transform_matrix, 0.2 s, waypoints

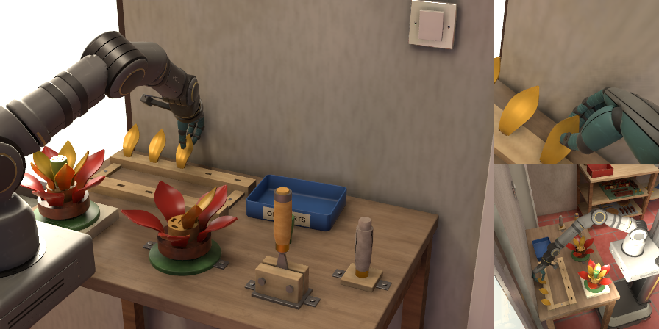R 681 21 876, 5 25 -97, 100 0 5, 18, tips 13 24 105, 18 54 105, 3 54 105. Base. Camera -706 -826 1592, 81 40 -43, 44 -90 -1
matrix: -0.015 0.999 0.052 0.681 0.969 0.002 0.248 0.021 0.248 0.055 -0.967 0.876; gripper: 0.018; thumb: 0.013 0.024 0.105; index: 0.018 0.054 0.105; middle: 0.003 0.054 0.105
base: 0.000 0.000 0.000

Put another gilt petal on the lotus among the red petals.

matrix: 0.011 0.999 -0.050 0.678 0.969 0.002 0.248 0.021 0.248 -0.051 -0.968 0.878; gripper: 0.017; thumb: 0.013 0.026 0.105; index: 0.017 0.054 0.105; middle: 0.003 0.053 0.105
base: 0.000 0.001 0.000
